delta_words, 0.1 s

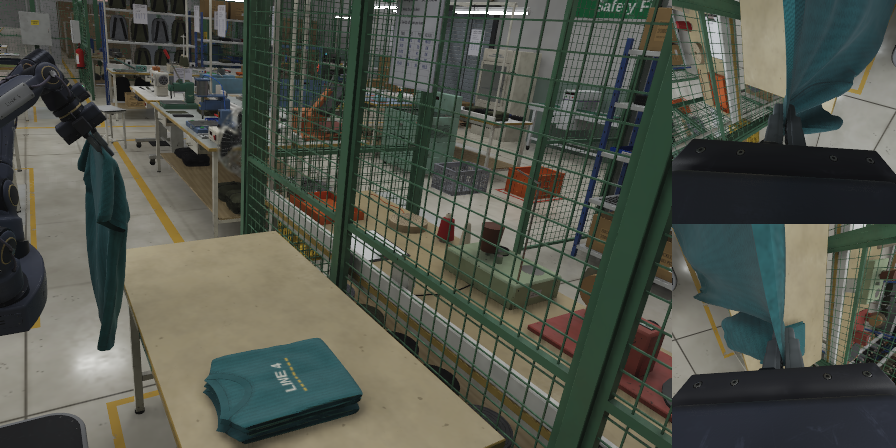R -568 343 1309, 51 82 28, 72 -58 39, 3. L -762 343 1657, 51 81 29, -71 58 -40, 3. Base. Camera 904, 3 35 94, 100 -8 0

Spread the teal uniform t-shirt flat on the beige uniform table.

R left 1 down 38 tipnear 2 ccw 1 tipleft 3 close 1 L left 1 down 38 tipnear 2 tipleft 3 close 1 B500500500
